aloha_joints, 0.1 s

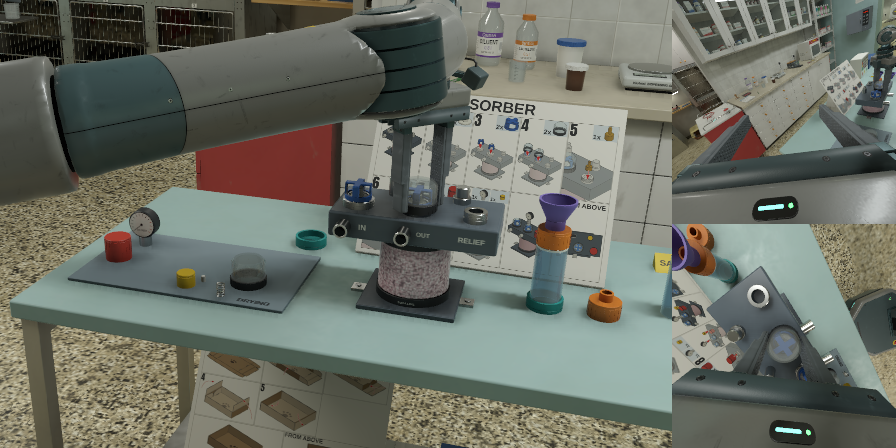R joints 104 52 -105 69 -80 89 139, 690 -492 171, 0 0 -100, -84 54 0, 56. L joints 57 35 -10 138 -125 89 19, 601 181 443, 83 -51 -20, -55 -82 -17, 128. Torso joints 675. Base. Camera -389 -825 575, 85 37 -37, 41 -91 3
[0.988, 0.617, -0.172, 2.411, -2.174, 1.546, 0.339, 1.00, 1.816, 0.900, -1.841, 1.211, -1.402, 1.554, 2.434, 0.44, 0.675, 0.000, 0.000, 0.000]

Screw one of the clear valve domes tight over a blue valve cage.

[0.991, 0.617, -0.172, 2.409, -2.172, 1.546, 0.338, 1.00, 1.833, 0.894, -1.875, 1.208, -1.381, 1.538, 2.829, 0.42, 0.674, 0.000, 0.000, 0.000]
